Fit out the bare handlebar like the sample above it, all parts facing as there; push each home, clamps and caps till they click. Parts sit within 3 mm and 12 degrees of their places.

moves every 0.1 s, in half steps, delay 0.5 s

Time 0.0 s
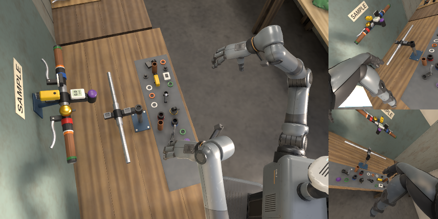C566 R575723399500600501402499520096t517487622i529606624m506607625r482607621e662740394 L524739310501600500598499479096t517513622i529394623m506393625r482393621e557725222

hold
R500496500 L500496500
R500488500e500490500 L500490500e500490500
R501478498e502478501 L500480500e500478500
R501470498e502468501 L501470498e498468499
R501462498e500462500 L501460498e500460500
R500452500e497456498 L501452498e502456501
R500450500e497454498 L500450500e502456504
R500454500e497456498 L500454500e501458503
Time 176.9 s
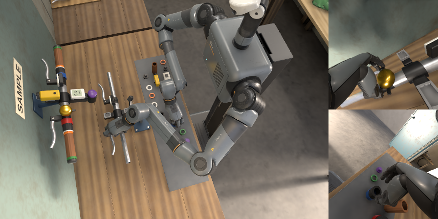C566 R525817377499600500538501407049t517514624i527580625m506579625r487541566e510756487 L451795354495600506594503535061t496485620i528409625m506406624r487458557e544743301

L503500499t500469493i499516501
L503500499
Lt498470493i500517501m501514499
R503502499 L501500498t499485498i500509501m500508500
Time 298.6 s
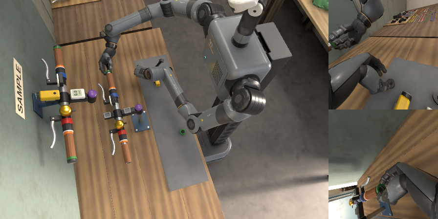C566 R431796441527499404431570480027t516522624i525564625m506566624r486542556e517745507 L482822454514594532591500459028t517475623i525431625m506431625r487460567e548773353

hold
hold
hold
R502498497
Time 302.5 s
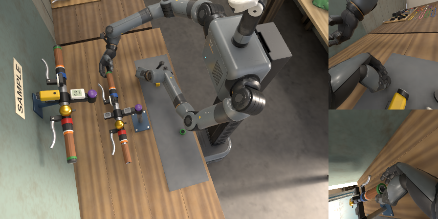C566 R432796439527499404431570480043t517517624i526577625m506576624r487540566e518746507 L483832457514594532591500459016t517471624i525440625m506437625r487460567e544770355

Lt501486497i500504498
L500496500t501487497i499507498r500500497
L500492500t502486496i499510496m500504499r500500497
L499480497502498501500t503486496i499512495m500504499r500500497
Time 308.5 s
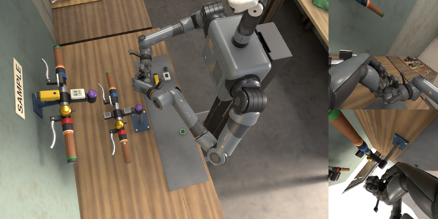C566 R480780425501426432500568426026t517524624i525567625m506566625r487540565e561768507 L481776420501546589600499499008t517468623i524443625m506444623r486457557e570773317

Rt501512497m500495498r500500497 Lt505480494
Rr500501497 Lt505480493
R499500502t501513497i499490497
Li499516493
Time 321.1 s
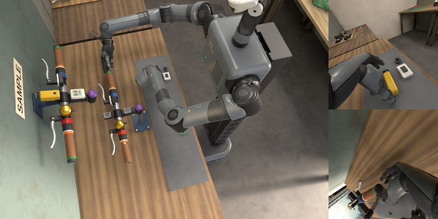C566 R431796445524501403474596494037t517520623i526573624m506573624r487540566e516751501 L498826449534594508520501402093t517508623i529399625m506398625r487460567e522746347

L502502501
Lt500495500m500504500
Lt500496500i500505500m500504500
Lt500495500i499506500m500504500
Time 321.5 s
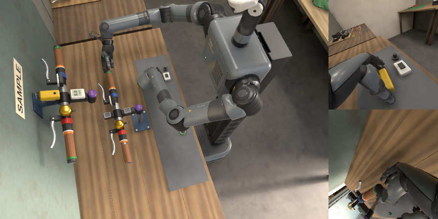C566 R431796445524501403474596494037t517520623i526573624m506573624r487540566e516751501 L500832449534594507520501402093t517508623i529399625m506398625r487460567e524750349

Lt500498500i500501500m500504500
Lt500501500m500505500
hold
Lt500494501i500504501m500501500
Lt500481501i499509501m500505500r500500498
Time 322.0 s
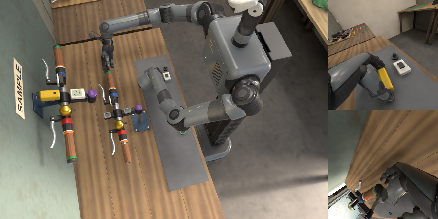C566 R431796445524501403474596494037t517520623i526573624m506573624r487540566e516751501 L500832449534594508520501402081t517502624i528405625m506403625r487460567e524750350

Lt501471500i499513501m500510499r500500497
Lt502470499i499515500m500513499
R500498504500502500500 L500498500r500500497
R498498512 L500494500r500500497
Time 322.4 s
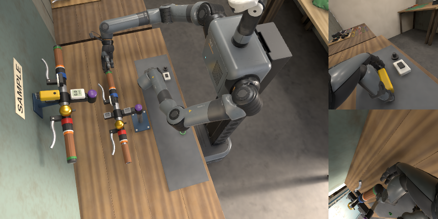C566 R431796445524501403474596494037t517520623i526573624m506573624r487540566e516751501 L500832449534594508520501402080t517503623i528406625m506408625r487460567e524750350

R498494520501500503500 L502484497
R499482522501496507500 L504474493501498498500t503473499r500500497
R501466519500490516500t500496500i500504500m500504500 L510464478504494493500e492482457
R504448514501482526500 L522454457509490489500e499482426
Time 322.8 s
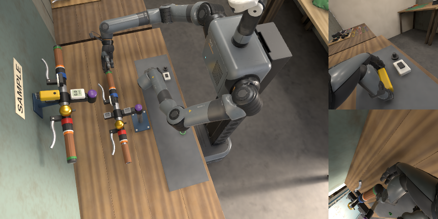C566 R431796445524501403474596494037t517520623i526573624m506573624r487540566e516751501 L500832449534594508520501402075t516499624i528407625m506407625r487460564e524750350

R510434506501476535500e508476527 L530448434514486483500r500499498e514488398
R516424493501474542500 L538444418519480479500e535492382
R520426481502472545500 L542444406519476474500e552494376
R524430470502470545500 L538446400520474470500r500499498e567492382
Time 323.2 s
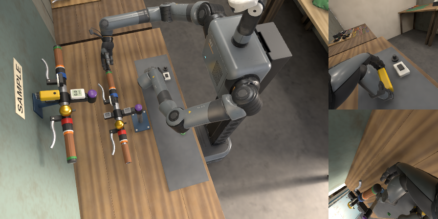C566 R431793449526502403470595494037t517520623i526573624m506573624r487540566e516750502 L501828448535593509521501402075t516499624i528407625m506407625r487460560e523749347

R526438462502470545500 L531446400521474468500e576492394
R528442459502470545500 L524446401520474465500e584488405
R533448454503470543500 L519448402519474462500
R534450448503470543500 L514448402518474460500
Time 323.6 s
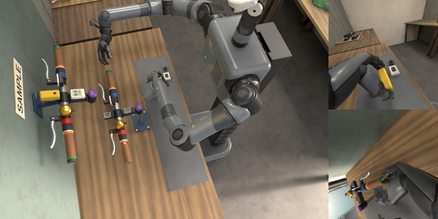C566 R434779450541513410446583488044t517517623i526577624m506577624r487540566e518745508 L508816433544586524534509406075t517499624i528407625m506407625r487459558e526746326

R534456444503472543500 L506450404518476457500
R535460442502474540500 L498454407518476457500
R536464440503474539500 L490458412518476457500e555478469
R537468438503474539500 L485462418517480454500
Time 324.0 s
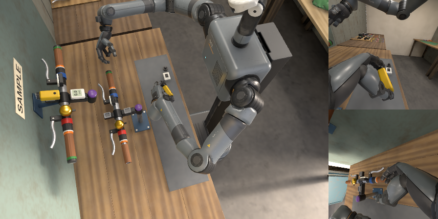C566 R440766441553532421425561474044t517517623i526577624m506577624r487540566e521743512 L515803412556569546555511417075t517499624i528407625m506407625r487458556e543743302

R538472434503474539500 L477466423517482454500
R540476426503474539500 L472470429515482453500e533506494
R544480419503474539500 L469474437512486454500e530520501
R547484414503474539500 L466476442512488454500e519524506
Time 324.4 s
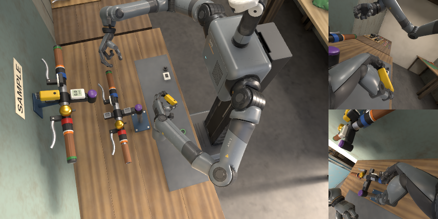C566 R449757429555552435417536458044t517517623i526577624m506577624r487540566e522743512 L516792392562543565572501431075t517499624i528407625m506407625r487458556e562739289

R544488415502476538500 L458474453508490454500e507522508
R540494417502478533500 L448472470503492454500e491522511
R532500435501482526500 L436468491500492456500e476518514
R522500457500488516500 L425462515493492459500e456500512
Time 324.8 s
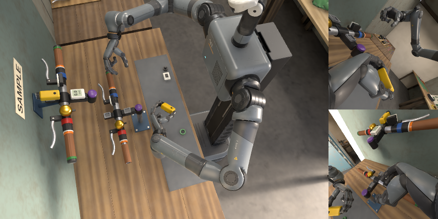C566 R457752414549570447419513442044t517517623i526577624m506577624r487540566e520743511 L511783376562513578579482441075t517499624i528407625m506407625r487458556e570736285

R513500477500494509500 L420458535489492464500e440486512
R505500491 L419458553485494471500
L424462560483494477500
L433466561485494482500
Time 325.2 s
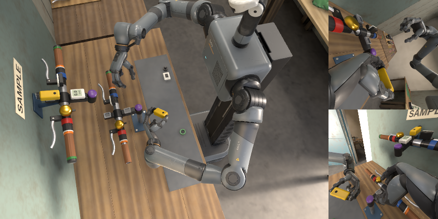C566 R467751396537583457431494428044t517517623i526577624m506577624r487540566e514745505 L500777367556488582572458445075t517499624i528407625m506407625r487458556e572741287

L450474547488494489500
L469482531492496493500
R501500498 L485492514496498495500
L494496506
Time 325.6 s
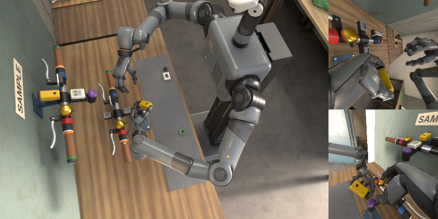C566 R469751391533585459434489425044t517517623i526577624m506577624r487540566e512746502 L482767376548482586561436453075t517499624i528407625m506407625r487458556e559740290

hold
L500498500499498502500
hold
R502500501 L500500500500500500500
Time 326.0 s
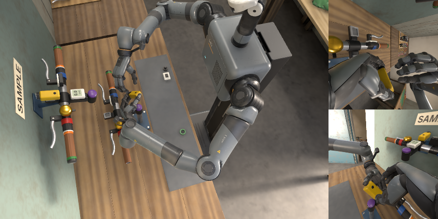C566 R468751391533585458434489426044t517517623i526577624m506577624r487540566e512746502 L472763385544485588556428460075t517499624i528407625m506407625r487458556e548736295

hold
hold
hold
R503502499
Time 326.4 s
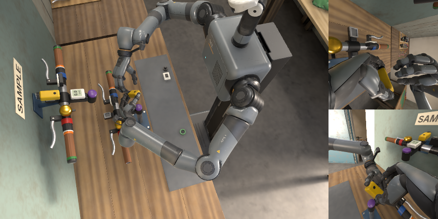C566 R468751391533585458434490426044t517517623i526577624m506577624r487540566e512746502 L472762385543486589557428461075t517499624i528407625m506407625r487458556e547736295

R504506498
R508512493
R510518490499502502500
R511524488
R512524486
R511522488
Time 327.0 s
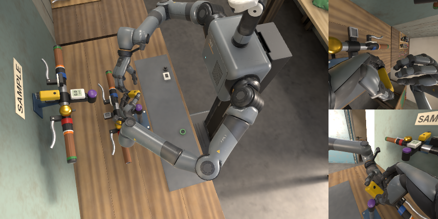C566 R469751391533585458434490426044t517517623i526577624m506577624r487540566e512746502 L472763385544486589556427461075t517499624i528407625m506407625r487458556e547736295

R508518491
R505512496
R504506498
Lt504473499i499516500r500499500
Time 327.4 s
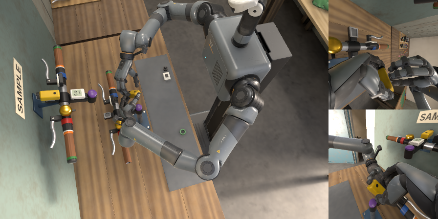C566 R471755389532585458433489426044t517517623i526577624m506577624r487540566e514748502 L472762385544486589556427460075t517499624i528407625m506407625r487458556e547736295

R500500500
Rt500503500i500498500m500498500
Rt500506500i500496500m500495500
Ri500496500
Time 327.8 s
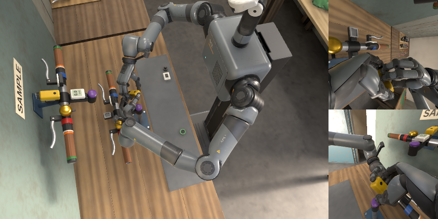C566 R472759387532585458433489426044t517517623i526577624m506577624r487540566e515750501 L472763385544486589556427460075t517499624i528407625m506407625r487458556e547736295

Rt500504500i500496500m500495500
Rt500503500i500496500m500495500
Rt500503500i500496500
Ri500496500m500501500 Lt501473499
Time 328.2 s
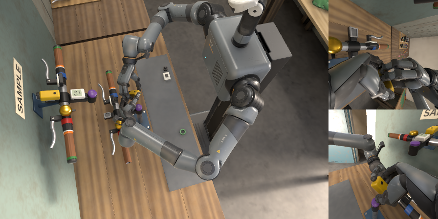C566 R473759387532585458433489426044t517517623i526577624m506577624r487540566e515750501 L472762385544486589556427461075t518499624i528407624m506407625r486457556e547736295

Ri500499500m500498499
Rt501513497i500495499m500493498r500500498
Rt502522494i499490498m500488496r500500497
Rt503525493i499488497m500487496
Rt503525493i499487497m500486496r500500497
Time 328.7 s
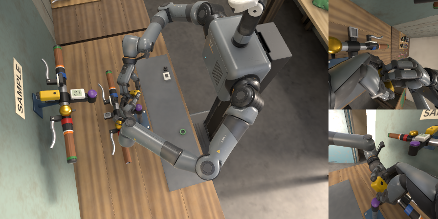C566 R472759387532585458433489426032t517523623i526571624m506571625r487540566e515750501 L472762385544486589556427460075t518499624i528407624m506407625r486457556e547736295

Rr500500497
hold
Rr500500497
Lt501480500i499512501m500510499
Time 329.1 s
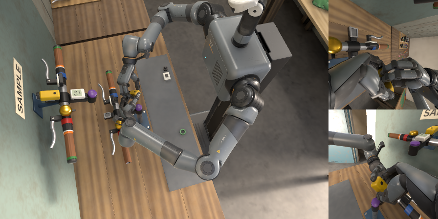C566 R472759387532585458433489426029t517525623i526570624m506570624r487540565e515750501 L472762385544486589556427461075t517499624i528407624m506407625r486457556e547736295

Lt500493501i500504501m500503500
Rt503525492r500501498 Lt500501500i500499500m500499500
Lt500501500i500499500m500499500
Lt500502500i500498500m500498500
Rr500501498 Lt500502500i500498500m500498500
Lt500505500i501494500m500494500r500501502
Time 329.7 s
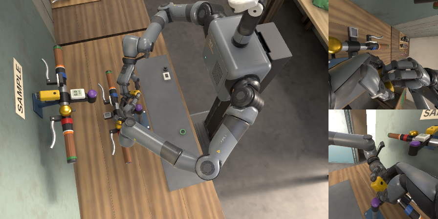C566 R472759387532585458434489426028t517525623i526570624m506570625r487540559e515750501 L472762385544485589556427460076t517499624i528407625m506407625r486457556e547736295

Lt500508499m500492500r500501505
Li500495500r500503507
Li500497500r500502507
Lr500501505
Lr500500503
Lr500500502
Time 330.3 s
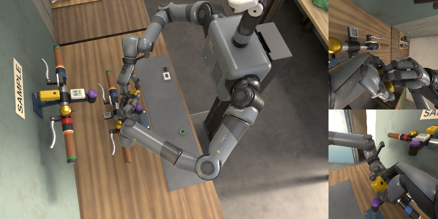C566 R472759387532585458433489426028t517525623i526570625m506570625r487542557e515750501 L472762385544486589556427460084t517503624i528402625m506403625r486457557e547736295

hold
R501500503
R496496511501498503500 L498500496
R489494524502496505500 L495502488
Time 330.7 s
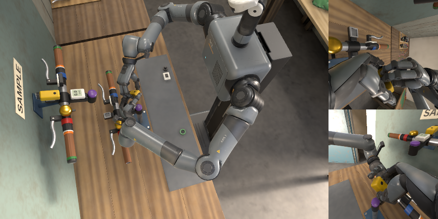C566 R472759387532585458433489426028t517525623i526570625m506570625r486542556e515750501 L472762385544486589556427460096t517510623i529396624m506397625r487460565e547736295

R478492538505494512500 L491504479
R467492546507488520500 L490506469498502503500t500494501i500502501m500502500
R456496542508480527500 L499510458494504510500t500488501i499508501m500508500
R448502530507474532500 L512516451491506516500t500486501i499512501m500511500e513488485
R445510512509470533500 L529524452486510524500t500489500i499511500m500511500
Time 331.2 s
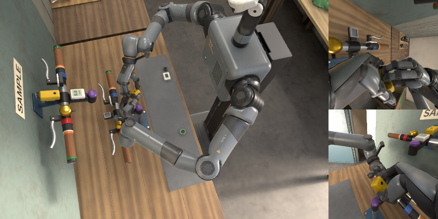C566 R472759388532585458434488426028t517525623i526570625m506570625r486542556e515750501 L472763385544486589556427461096t517510623i529396624m506397625r487460567e547736295

R445516496509468533500 L545530454479514532500t500490500i499508499m500511500
R450522483510466531500 L556536458477514537500t500489499i499508499m500512499
R454524476512464532500 L565540463476516539500t500494500i499510500m500512500
R459528467513464530500 L569544472476518539500t500496500i499511500m500506500
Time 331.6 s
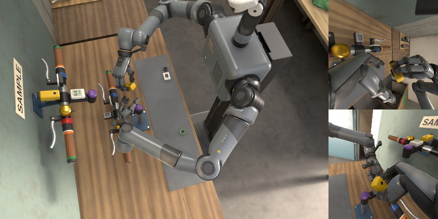C566 R465758397523591465443483419028t517525623i526570625m506570625r486542556e515745505 L470764378545489588559429461089t517504624i528399625m506399625r487460567e547736295

R461534455515464529500 L567548479474518538500t500497500i500505500m500505500
R466542439518464529500 L567554483473520535500i500504500m500503500
R472548429516464528500 L568556486473522535500t500497500m500503500
R477548427515468527500 L568556490474524538500t500498500i500503500e543474485
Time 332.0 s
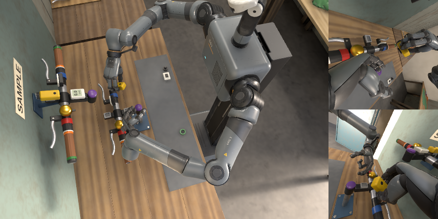C566 R452762398507596475470478407028t517525623i526570625m506570625r486542556e508743500 L479772368553513584571438465061t517490624i527413625m506414625r487460567e556732289

R485544434514474524500 L566556494475526536500t500489499i499506499m500506499r500500498
R491530451510484519500 L563554499476526535500t500499500i500500499m500501500r500499500
R496518470505490512500 L562554501476526535500i500498500m500499500r500500501
R498508487 L556548502478526534500r500500501
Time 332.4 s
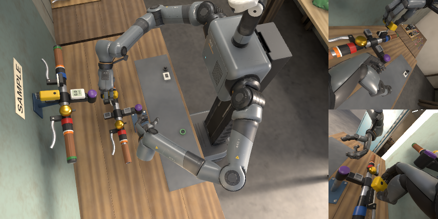C566 R442770388491599486501486401028t517525623i526570625m506570625r486542556e499742486 L495784362555545571582454465047t517485624i526422625m506422625r487460567e568728283

L551546504481528533500
R500500500499500502500 L548546504481528533500
L548544504481526533500
L549542507484526532500
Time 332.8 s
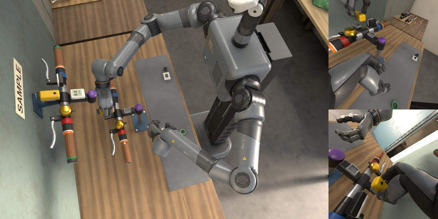C566 R438779374477597493522498403028t517525623i526570625m506570625r486542556e494741471 L509797360550571549585470457036t517479623i526427624m506426624r487460566e577724281

L547540511485526531500
L543538513485524531500
L542536515486522529500
L538534517488520525500
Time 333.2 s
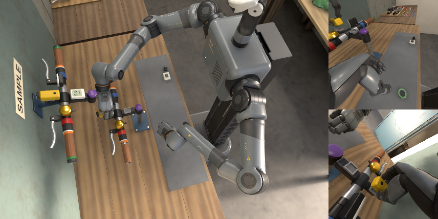C566 R437780372474596493525499403028t517525623i526570625m506570625r486542556e494741469 L520809360537589527581484443043t517483624i526423625m506423624r487460567e584724280

L532530516489518524500
L523520513493512517500
L514512508497506510500
L505506503
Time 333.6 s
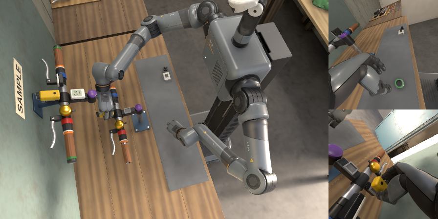C566 R437780372474596493525499403028t517525623i526570625m506570625r486542556e494741469 L530818361518598510571494430043t517483624i526423625m506423624r487460567e593729281

L502502501499502502500
hold
L500500500
hold
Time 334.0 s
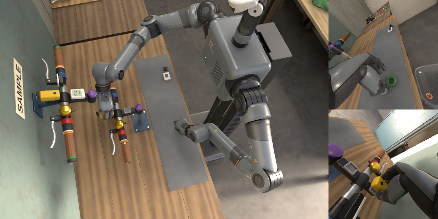C566 R437780372474596493525499403028t517525623i526570625m506570625r486542556e494741469 L537824365502600501562500422043t517483624i526423625m506423624r487460567e601735284

hold
R500504504488498493500
R500510509478496485500
R498512508478498483500
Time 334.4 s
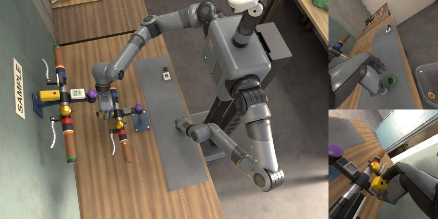C566 R437780372474596493525499403028t517525623i526570625m506570625r486542556e494741469 L537825365500600501561500421043t517483624i526423625m506423624r487460567e603736285

R497510505482500483500
R499508502490500490500
R501506498
R500506500
R499504502500500500500
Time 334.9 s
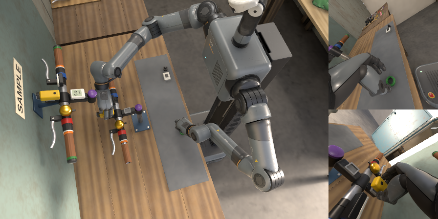C566 R438782373481597483526488404028t517525623i526570625m506570625r486542556e495743470 L537825365500600501561500421043t517483624i526423625m506423624r487460567e602736285

R495502504
R493502505
R490502506
R491502504
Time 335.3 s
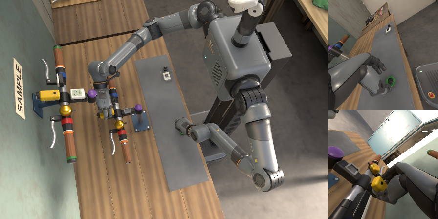C566 R437784373487596476525480405028t517525623i526570625m506570625r486542556e496745470 L537825365500600501561500421043t517483624i526423625m506423624r487460567e602736285

R495504504504500505500
R498502503507500508500
R499504502511500513500
R503506499514502515500
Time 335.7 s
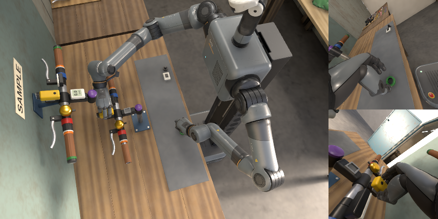C566 R437784374488596476525480405028t517525623i526570625m506570625r486542556e496745469 L537825365500600500561500421043t517483624i526423625m506423624r487460567e602736285

R504506498514502515500
R505506498511500513500t502523493m500486495r500501500
R503504499507500508500
R503502499
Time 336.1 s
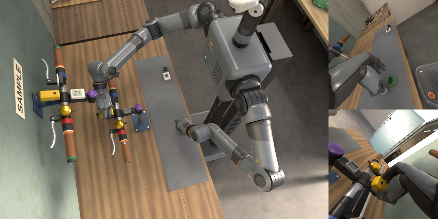C566 R436784374484596479526484405028t517526623i526570625m506570625r486542556e496745469 L538825365500600501561500421043t517483624i526423625m506423624r487460567e603736285

hold
hold
Rt501518495i499490497m500489496
R500502500t500506499i500497499m500496499
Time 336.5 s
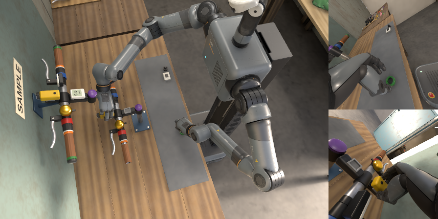C566 R437785373474596488526495404028t517526623i526570625m506570625r486543556e496744470 L537825365500600501561500421043t517483624i526423625m506423624r487460567e603736285

Rt500499500i500501500m500501500
R500502500t500499500i500502500
Rt500499500i500502500m500502500
Rt500498500i500502500m500502500
Rt501497500i500503500m500503500
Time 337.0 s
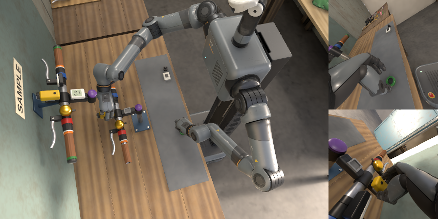C566 R437785373473596489526496404028t517525623i526570625m506570625r486543556e496744470 L537825365500600501561500421043t517483624i526423625m506423624r487460567e602736285

Rm500503500
Rt500497500i500501500m500501500r500499503
R501492498i500499500r500499505
R501484498t500499500i500499500r500499505
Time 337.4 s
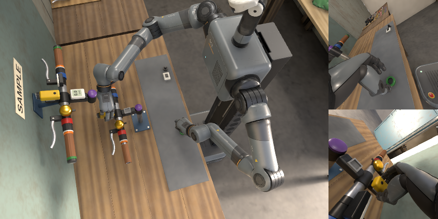C566 R437785373474596489526496404033t516523623i526573625m506572625r486543556e496744470 L537825365500600501561500421043t517483624i526423625m506423624r487460567e602736285

R497476501501500498500r500499505
R496472500502500497500t500503500i500498500m500496499r500498506
R495478497504500489500t500508500i499492500m500491499
R497488498509498480500t500511500i499489500m500487500
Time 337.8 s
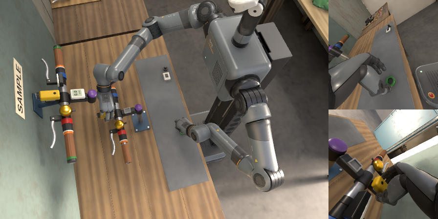C566 R437785373474596489526496404039t517520623i526575625m506575625r487542558e496744470 L537825365500600501561500421043t517483624i526423625m506423624r487460567e602736285

R495494497512498475500t500511500i499488500m500488500
R495498497512500475500t500510500i500495500m500495500
R497500498509500480500t500502500i500497500m500495500
R500500500506500485500t500501500i500501500
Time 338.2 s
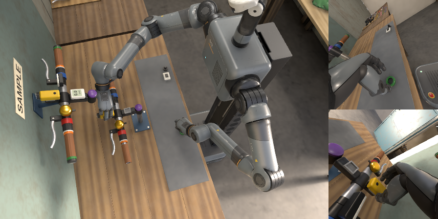C566 R437780373476596490526496403036t517521623i526573625m506573625r487540565e494742469 L537825365500600500561500421043t517483624i526423625m506423624r487460567e602736285

Rt501504498i500495499m500497499r500500499
R500500500501500498500t501507498i499494498m500497498r500500498
R499504502t501507498i499493498m500497498r500500497
R500508500t499498502i500499501m500501501r500500501
